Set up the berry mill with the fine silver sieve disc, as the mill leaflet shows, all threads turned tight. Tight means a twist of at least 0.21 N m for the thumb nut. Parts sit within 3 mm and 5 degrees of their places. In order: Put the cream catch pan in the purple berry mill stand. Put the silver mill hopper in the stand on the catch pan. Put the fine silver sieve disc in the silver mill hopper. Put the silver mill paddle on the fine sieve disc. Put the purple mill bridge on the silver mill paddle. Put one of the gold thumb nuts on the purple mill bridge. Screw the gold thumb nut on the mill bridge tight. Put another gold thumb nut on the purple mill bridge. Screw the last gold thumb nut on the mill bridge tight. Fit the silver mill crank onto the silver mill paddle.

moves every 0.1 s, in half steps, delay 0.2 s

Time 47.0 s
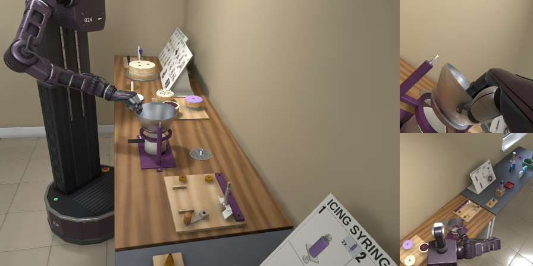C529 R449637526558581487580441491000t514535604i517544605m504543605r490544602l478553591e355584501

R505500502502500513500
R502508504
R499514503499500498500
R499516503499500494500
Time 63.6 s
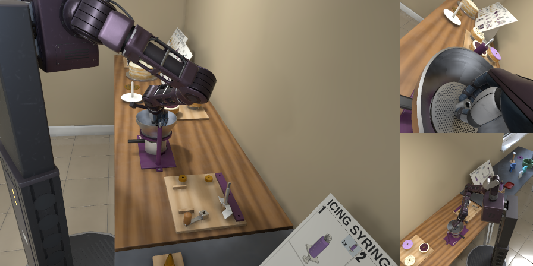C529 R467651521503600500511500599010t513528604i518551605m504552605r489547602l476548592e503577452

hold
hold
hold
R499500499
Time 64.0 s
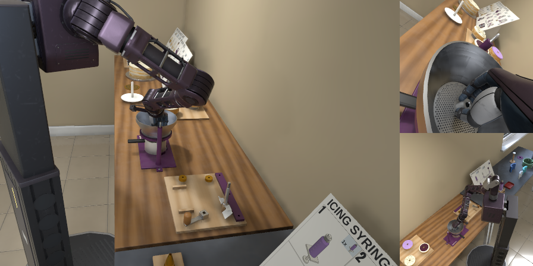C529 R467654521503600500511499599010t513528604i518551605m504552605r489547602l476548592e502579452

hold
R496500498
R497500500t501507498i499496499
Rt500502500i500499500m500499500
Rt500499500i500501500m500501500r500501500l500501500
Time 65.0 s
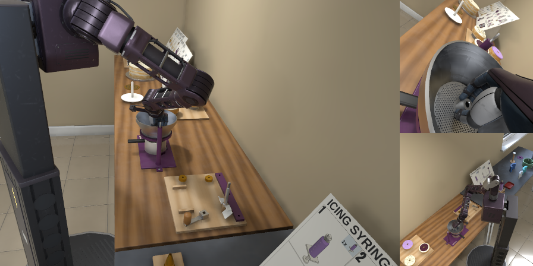C529 R467654521503600500511499599017t514525604i518554605m504555605r489550602l476551592e502579451

hold
hold
R497496500i499500500l500501500
R497480500
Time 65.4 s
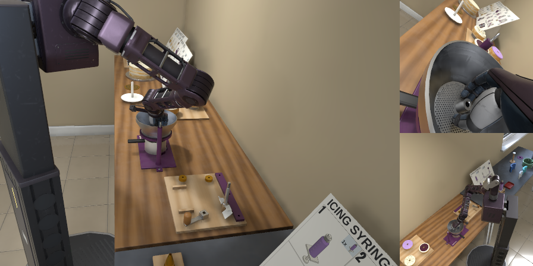C529 R467654521503600500511499599030t513518604i518561605m503561605r489560602l477562592e502579451

R499458501e515472502
R499436501e522458504
R499420501
R497410500
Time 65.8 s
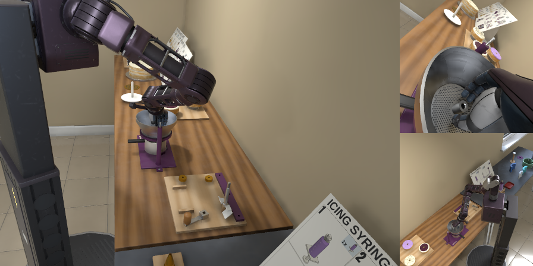C529 R467650521503600500511499599030t513518604i517561605m503561605r489561602l477563592e504576451

R497408500
R499420501
R497440503e514458506
R497468500
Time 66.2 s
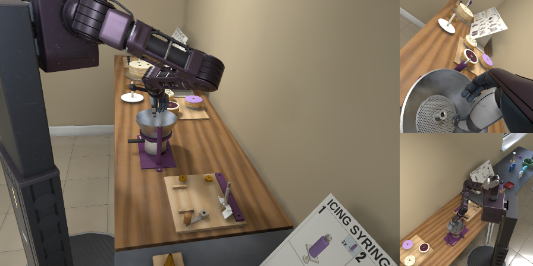C529 R467631520503600501511499599030t513518604i517561605m503561605r489561602l477563592e509566451

R497490500
hold
R499500501
hold
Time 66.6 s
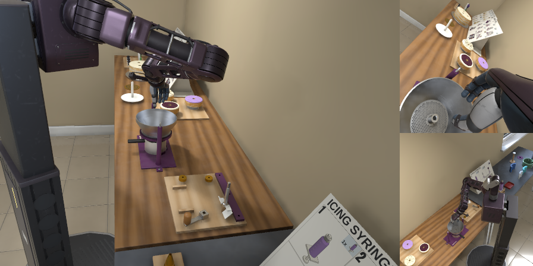C529 R467623520503600500511499599030t513518604i517561605m503561605r489561602l477563592e510560451

hold
hold
R499500501
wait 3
Rt500499500i500501500m500499500
Rt500494501i500508501m500493497r500496498l500499500
Rt500484501i498518501m501481482r501484489l502487496
Rt500476499i496523499m501477465r502475473l505473483
Rt500478498i496520497m501484466r502478461l505473468
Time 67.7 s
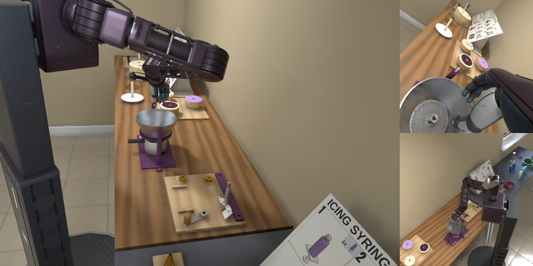C529 R467623521503600500511499599032t513516605i517563606m503559605r489560601l477563592e510560452

Ri498511498m500495480r501490467l502484465
Ri499504499m501500490l501496478
Ri499501500l500500490
Rr500500498
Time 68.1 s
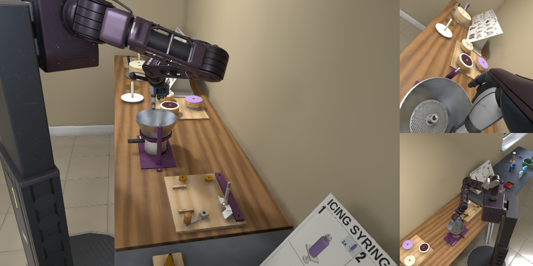C529 R467623521503600500511499599059t512490603i513589604m505536567r491533560l482532557e510560452

Rl500501498 B498500495
Rm500500499l500500498 B492501482
B484502465
B478503450
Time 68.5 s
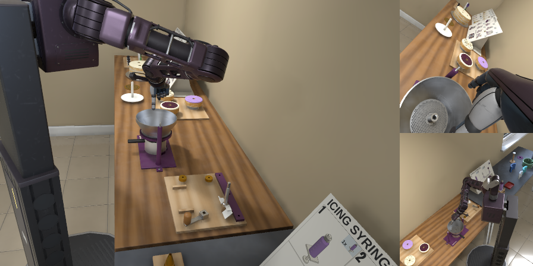C529 R468623520503600500512500599060t512490603i513588604m505537563r491534556l482533551e510560451

B474503441
B473503439
R499500504 B476503446
B482502458
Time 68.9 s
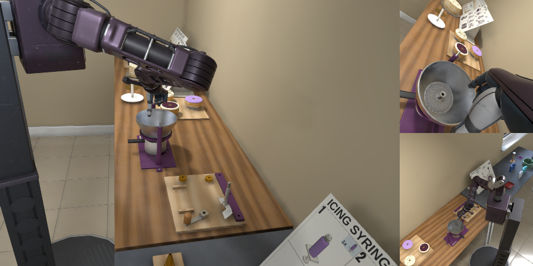C529 R467623505503600500525499597060t512490603i513588604m505537562r491534556l482532550e500560430

B489501475
hold
hold
hold
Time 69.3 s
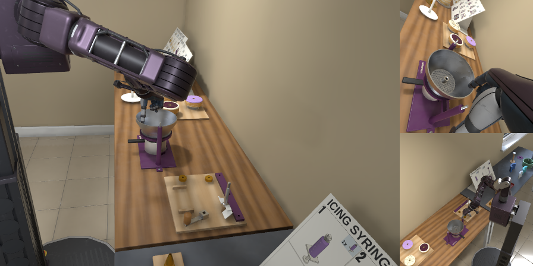C529 R465623490503600500538499593060t512490603i513588604m505537562r491534556l482532550e489560413

hold
hold
hold
hold
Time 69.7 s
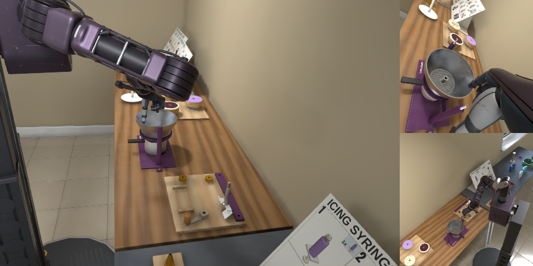C529 R466623491503600500537499593060t512490603i513588604m505537562r491534556l482532550e489560413

hold
R526496478506508506500t500504501i500496501
R552492452512518510500t500511501i500488501
R568496434518524513500t500513501i500488501
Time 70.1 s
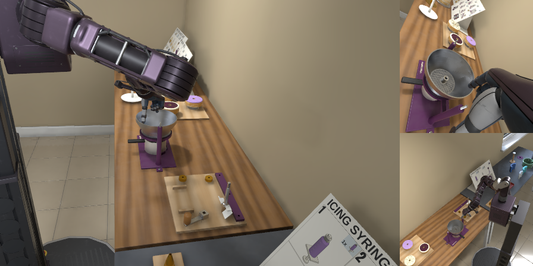C529 R466623491503600500537499593060t512490603i513588604m505537562r491534556l482532550e489560413

R578502426520528517500t500513500i500491499
R580508425520528517500t500511500i500492499e459476403
R579512427520528517500t500512500i500490500e460478420
R579516427520528517500t500512500i500487500e461486435
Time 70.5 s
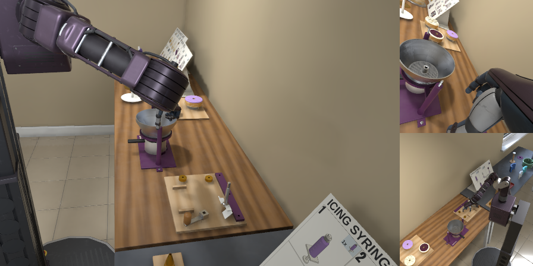C529 R480622478493599512553494585040t513503605i513574606m505537562r491534556l482532550e483557391

R580518425520530517500t500503500i500496500r500500499e465488447
R580518425520530517500t501517496i502483496m500500498r500500498l501501499
R579522427520528517500t500502500i500497500m500500501r501500500l501500500
R578522429520528517500i500500501m500500501
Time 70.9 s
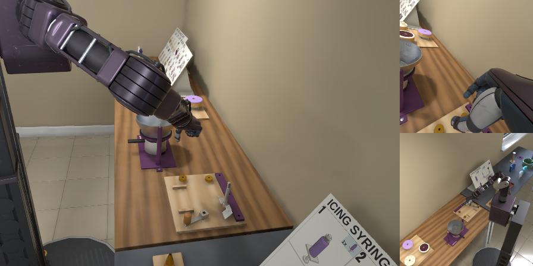C529 R499626460484594531573490568022t513515605i513563605m505537562r491534555l482532550e475553377

R579524427520530517500t501511497i501489497m500500499r500500499l500500499
R577526430519528515500t500499500i500502500m499500500r499500500l500500501
R575530429519528515500m500500501
R575534429520530517500t499493502i499509502m500500501r500500501l500500501
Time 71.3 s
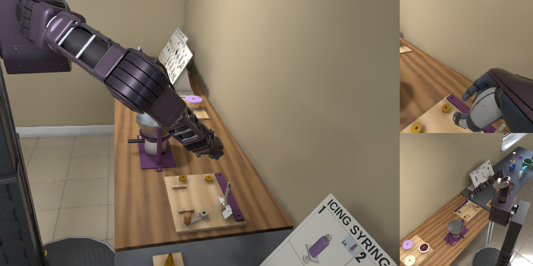C529 R514630446480586546585492552012t513521604i513556605m505537562r492534555l482533550e474550375

R572538432518528516500
R561538444515524514500e509554539
R545536460511520512500e502560534
R521522478507512507500e499540523
